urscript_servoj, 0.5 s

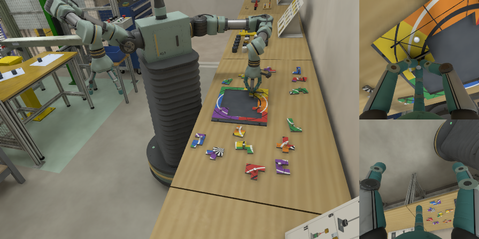R joints -10 133 9 118 -76 81 95, 361 -376 1081, 0 0 -100, 0 100 0, 142, tips 0 -82 147, 71 41 147, -71 41 147. L joints 82 70 -92 119 -128 100 -18, 396 360 860, 0 0 -100, 80 -60 0, 7, tips 0 10 146, 10 -6 146, -10 -6 146. Torso joints 336. Base. Camera 1393 -356 1578, -77 21 -60, 34 93 -11
servoj([-0.1730, 2.3170, 0.1606, 2.0634, -1.3242, 1.4160, 1.6613]) # right
rq_move(0) # right
set_thumb([0.000, -0.082, 0.147]) # right
set_index([0.071, 0.041, 0.147]) # right
set_middle([-0.071, 0.041, 0.147]) # right
servoj([1.4238, 1.2228, -1.6031, 2.0757, -2.2313, 1.7375, -0.3183]) # left
rq_move(243) # left
set_thumb([0.000, 0.010, 0.146]) # left
set_index([0.010, -0.006, 0.146]) # left
set_middle([-0.010, -0.006, 0.146]) # left
set_torso([0.336])
set_base([0.000, 0.000, 0.0000])

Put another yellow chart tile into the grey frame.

servoj([1.3978, 1.2201, -1.6072, 2.0615, -2.2385, 1.7086, -0.3100]) # left
rq_move(255) # left
set_thumb([0.000, 0.000, 0.141]) # left
set_index([-0.003, 0.002, 0.139]) # left
set_middle([0.002, 0.002, 0.138]) # left
set_base([0.000, 0.000, -0.0006])
